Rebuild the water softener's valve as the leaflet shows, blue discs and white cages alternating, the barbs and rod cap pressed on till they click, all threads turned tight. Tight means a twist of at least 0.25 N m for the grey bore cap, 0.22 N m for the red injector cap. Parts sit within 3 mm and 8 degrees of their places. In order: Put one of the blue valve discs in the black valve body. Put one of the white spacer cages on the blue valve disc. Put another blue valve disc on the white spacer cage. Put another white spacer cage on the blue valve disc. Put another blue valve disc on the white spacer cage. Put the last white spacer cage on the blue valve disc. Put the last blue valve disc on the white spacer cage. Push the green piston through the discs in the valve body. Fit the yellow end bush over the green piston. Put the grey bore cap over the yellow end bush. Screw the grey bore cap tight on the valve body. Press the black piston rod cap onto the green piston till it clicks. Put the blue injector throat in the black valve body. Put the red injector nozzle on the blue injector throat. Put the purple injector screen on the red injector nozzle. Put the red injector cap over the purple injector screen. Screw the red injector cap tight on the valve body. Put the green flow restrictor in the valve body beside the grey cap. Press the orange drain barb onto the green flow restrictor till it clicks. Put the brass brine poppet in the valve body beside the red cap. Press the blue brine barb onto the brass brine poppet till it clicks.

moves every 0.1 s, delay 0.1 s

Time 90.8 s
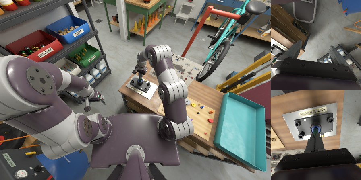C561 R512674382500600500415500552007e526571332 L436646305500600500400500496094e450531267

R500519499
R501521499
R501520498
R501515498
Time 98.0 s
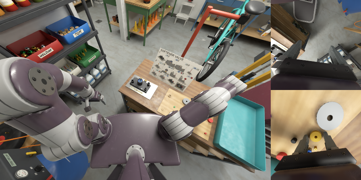C561 R640709325500600500477500597052e610592307 L435646305500600501400500496094e449532267

R499499499500500500476
hold
hold
hold
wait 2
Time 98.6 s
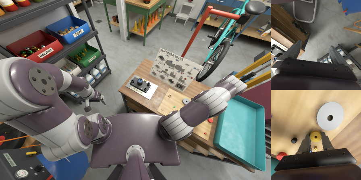C561 R640709325500600500477500597038e610592306 L435646305500600501400500496094e449532268

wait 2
R499493500
R499485500
R497476501
R493470502
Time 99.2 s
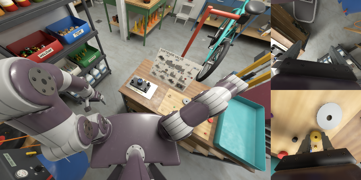C561 R640705325500600500477500597038e609587306 L435646305500600500400500496094e449532267

R483473507500497500500
R472480511500495500500
R461483517500493500500
R451484521500491501500
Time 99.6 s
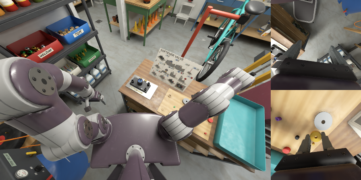C561 R631695329501600500472500596038e601576310 L435646305500600501400500496094e449532268

R446483524500491501500
R444483524500491501500
R444483524500490501500
R444483523500490501500
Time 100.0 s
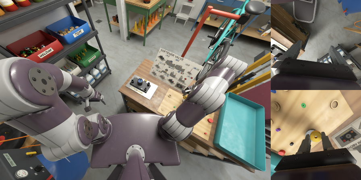C561 R609688339501600500459500591038e586567317 L435646305500600500400500496094e449532267

R444483523500490501500
R445484524500490501500
R445484524500490501500
R444485525500490501500
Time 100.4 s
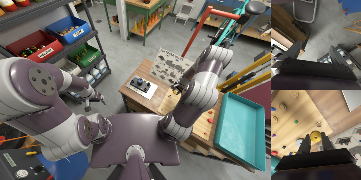C561 R588682348501600500448501585038e574562321 L435646305500600500400500496094e449532267

R444486525500490501500
R444488525501490502500
R443488525501490502500
R443488525500490501500
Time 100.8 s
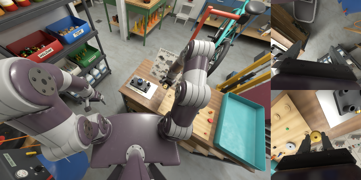C561 R562676360501600500434501575038e553559325 L436646305500600500400500496094e450532267

R443489525500490501500
R444489524500490501500
R444489525500490501500
R444489525501490502500
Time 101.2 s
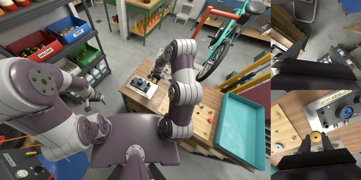C561 R538671370501600499424501565038e539561327 L436646305500600500400500496094e450532267

R447490523501491502500
R453491520500492501500
R463498516500494501500
R475505511501496501500
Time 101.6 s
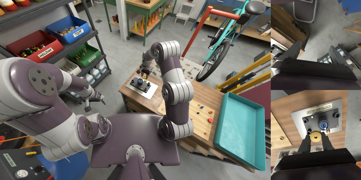C561 R517667380501600499416501555038e528566330 L436646305500600501400500496094e450532267

R487510506
R495511502
R499507500
hold
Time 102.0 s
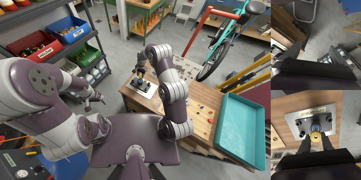C561 R511671382500600500415500553038e526570331 L436646305500600500400500496094e450532267

hold
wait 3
R502500499
hold
hold
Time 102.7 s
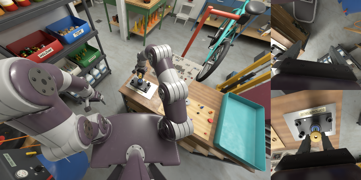C561 R512672382500600500415500553038e526570331 L436646305500600500400500496094e450532267

hold
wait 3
R500504499
R500508499
R500510499
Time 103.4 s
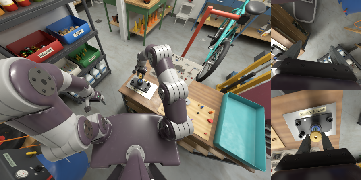C561 R512673382500600500415500553038e526571332 L436646305500600501400500496094e450532267

R501510498
R501514498
R501517499
R500519499
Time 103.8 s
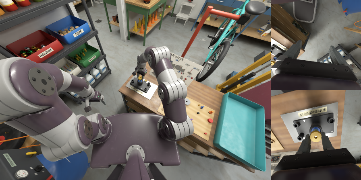C561 R512679382500600500415500553038e526575334 L436646305500600501400500496094e450532267

R501518499
R501514499
R501509499
hold
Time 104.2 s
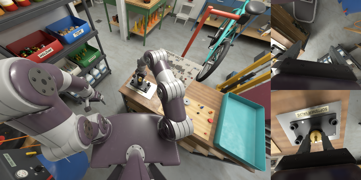C561 R512686382500600500415500553038e525579335 L436646305500600500400500496094e450532267

hold
hold
R500499499500500500511
hold
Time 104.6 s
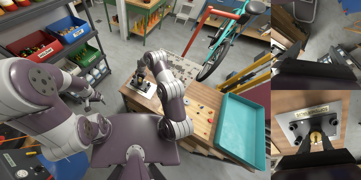C561 R512687382500600500415500553040e525580335 L436646304500600500400500496094e450532267

hold
hold
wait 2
R501493499
R501484499
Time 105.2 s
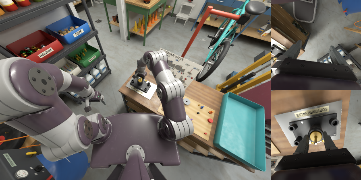C561 R512687382500600500415500553049e525580335 L436646305500600500400500496094e450532267

R500471499
R501463498500499500533
R504466497
R509476496499498500500
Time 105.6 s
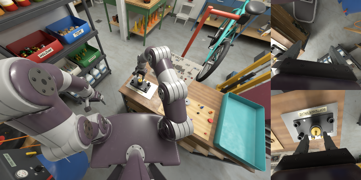C561 R512673382500600501415499552049e527570331 L436646305500600500400500496094e450532267

R518487492499497500500
R529495487500495500500
R542500481500492500500
R552502476500490500500
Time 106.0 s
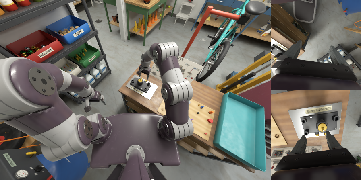C561 R524670377499600500411499545082e534564328 L436646305500600500400500496094e450532267

R558505474500489499500
R559509473500488499500
R559511473499488499500
R559511473499488499500e536497499 Le500501500
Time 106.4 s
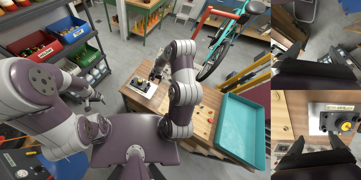C561 R549674366499600500404499529082e548560326 L436646305500600500400500496094e449532267

R559512473500488499500
R559513473500488499500
R559515473500488499500
R558516473500488499500
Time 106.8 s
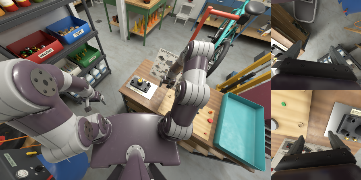C561 R574680355499600500401499511082e564562325 L435647305500600500400500496094e449532267

R558517474500488499500
R558518474500489499500
R557519474500489499500
R557518475500488498500
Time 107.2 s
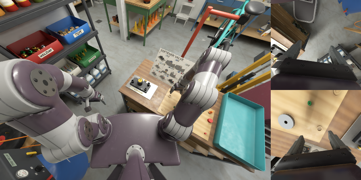C561 R598688345498600500400498494082e582568320 L435647305500600501400500496094e449532267

R556517475500488498500
R553517476500489499500
R543518480500492499500
R531519486500494498500
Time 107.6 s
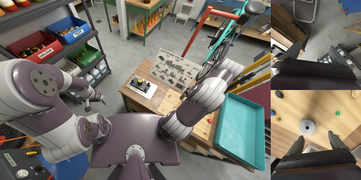C561 R618695336498600500402498479082e594575315 L435647305500600501400500496094e449532267

R518518492
R507515497
R501508499
hold
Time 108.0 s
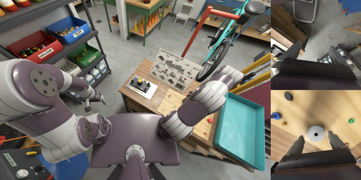C561 R625703333500600500403500475082e601583313 L435647305500600501400500496094e449532267

hold
hold
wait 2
R498499500
hold
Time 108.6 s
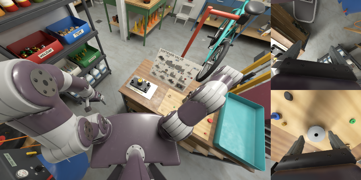C561 R625703333500600500403500476082e601583313 L435647305500600501400500496094e449532267

hold
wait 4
R499503500 Le502506493
R499508500
R499511500
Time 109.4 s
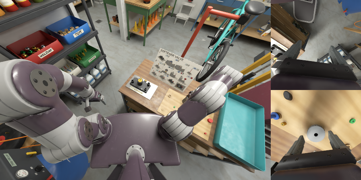C561 R625702333500600500403500476082e601583313 L435646305500600501400500496094e450532266

R499511500
R499511500
R499508499
R500504499
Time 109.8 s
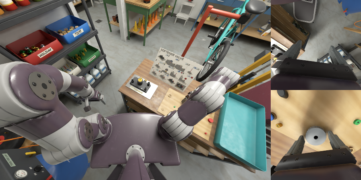C561 R625707334500600500403500476082e602588314 L435645305500600501400500496094e450532265

hold
hold
R499498500500500500476
hold
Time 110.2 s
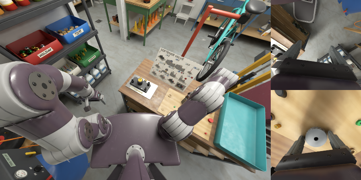C561 R625708334500600500403500476082e602588314 L435645305500600501400500496094e450532266

hold
R499499499
hold
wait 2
R498493500
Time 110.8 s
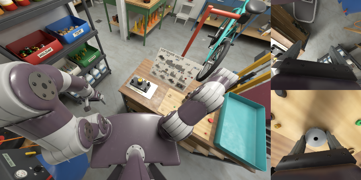C561 R625708334500600500403500476069e602588314 L435645305500600501400500496094e450532266

R496486501500499500500
R487481505500492500500
R476478509500484500500
R463476514500475500500
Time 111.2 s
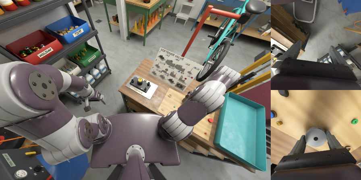C561 R621702335500600500405500468069e597581316 L435645305500600501400500496094e450532266

R453476519500467501500
R448476522500463501500
R446476522500462501500
R446476522500462501500
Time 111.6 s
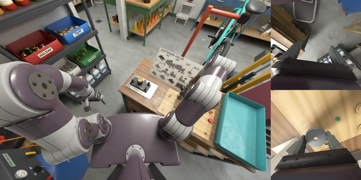C561 R602692344501600500431500427069e582570321 L435645305500600500400500496094e450532265

R446476522500461501500
R446476522500461501500
R445477523500461501500
R445479523500461502500
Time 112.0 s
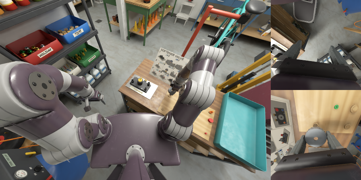C561 R579682353501600500482500402069e565562324 L435645305500600500400500496094e450532265

R444481523500461502500
R444483524500460501500
R444484524500459501500
R443485524500459502500
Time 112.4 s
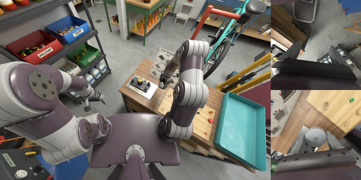C561 R555675363501600499539499408069e549560326 L436645305500600500400500496094e450532265

R443486524501459502500
R443487524501459502500
R444488523500460501500
R447489522500463501500
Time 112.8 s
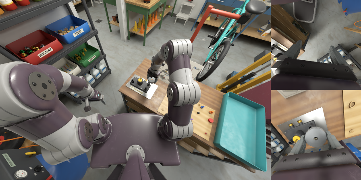C561 R534670372501600500580499441069e539561327 L436645305500600500400500496094e450532265

R453492520501467501500
R465498515501475502500
R477505509501484501500
R488511505501492501500
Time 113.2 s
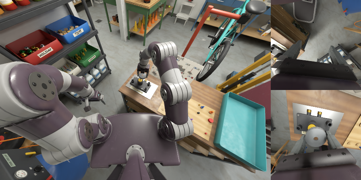C561 R515667380501600499599499484069e529566329 L436645305500600500400500496094e451532265

R496512502
R499508500
R500502499500500500500
hold
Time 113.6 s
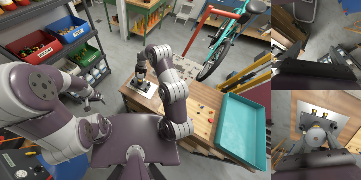C561 R511671382500600500600500491069e526570331 L436645305500600500400500496094e450532265

hold
R501499499
hold
R502499499
R502499499
R502499499
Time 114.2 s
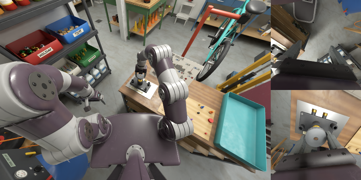C561 R512671382500600500600500491069e526570331 L436645305500600500400500496094e450532265

hold
hold
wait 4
R500504499
R501508499
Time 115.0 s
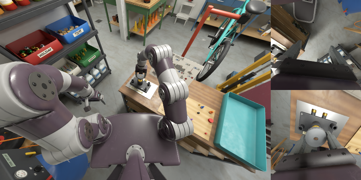C561 R512671382500600500600500491069e526570331 L436645305500600500400500496094e450532265

R501510499
R501510500
R500513499
R500517499
